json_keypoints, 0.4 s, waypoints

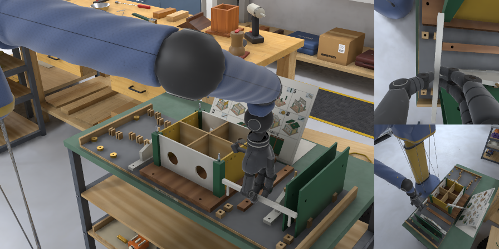R 625 -641 124, 6 1 -100, 99 9 6, 5, tips 0 -15 176, 15 13 178, -15 13 178. Base. Camera -241 -1312 968, 58 65 -49, 73 -68 -3
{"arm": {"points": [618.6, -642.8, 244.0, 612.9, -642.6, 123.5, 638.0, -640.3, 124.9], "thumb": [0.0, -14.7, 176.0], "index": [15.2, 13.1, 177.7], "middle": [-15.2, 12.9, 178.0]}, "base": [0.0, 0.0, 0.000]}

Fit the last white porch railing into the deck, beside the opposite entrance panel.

{"arm": {"points": [611.7, -607.4, 324.1, 607.0, -607.4, 203.7, 626.9, -605.4, 204.6], "thumb": [0.0, 15.6, 158.6], "index": [15.2, -10.8, 165.9], "middle": [-15.2, -12.2, 166.1]}, "base": [0.3, -0.2, 0.000]}
